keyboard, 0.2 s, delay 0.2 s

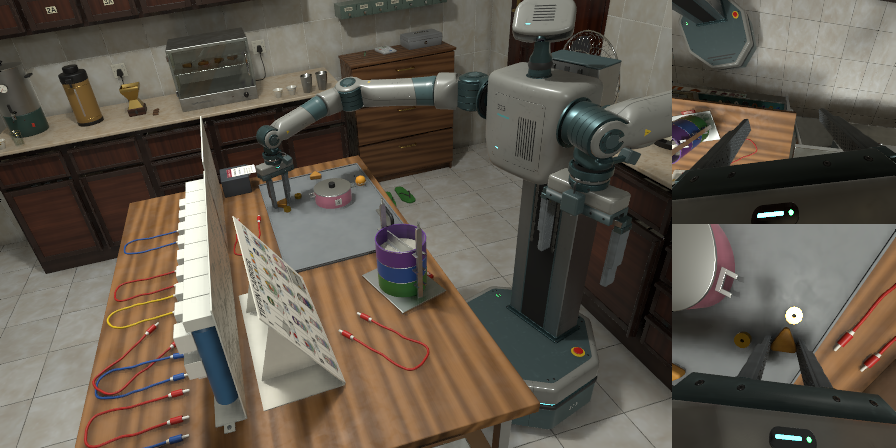R -303 891 1595, 0 100 0, -81 0 -59, 47. L 389 609 756, 0 100 0, 50 0 -87, 128. Base. Camera 915, -6 53 84, 99 11 0

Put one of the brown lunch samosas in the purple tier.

R> d2 r16 s2 e1 x3
